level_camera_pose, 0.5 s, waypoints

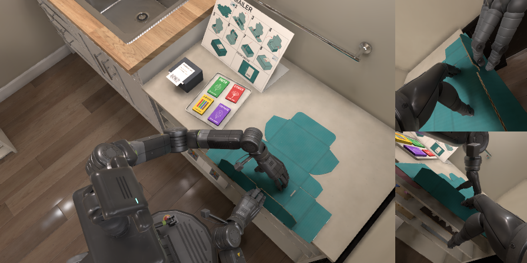R 86 1160 274, 19 95 26, 56 -32 76, 96, tips 15 -13 123, 21 101 126, 3 108 124, -12 106 122, -28 103 103. L 181 1185 379, 2 100 -1, -76 3 65, 96, tips 14 12 123, 21 -106 124, 3 -108 125, -13 -107 122, -28 -104 102. Base. Camera 1979, -8 89 45, 100 9 0
R521790319519595526556468576096t500500500i500500500m500500500r500500500l500500500 L545796345502600499424503565096t500500500i500500500m500500500r500500500l500500500 B500500500

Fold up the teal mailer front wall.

R520791317525590536554456572095i500504499m500505499r500502499l500501499 L545797345501600499424502565089t503497500m501502500r500501500
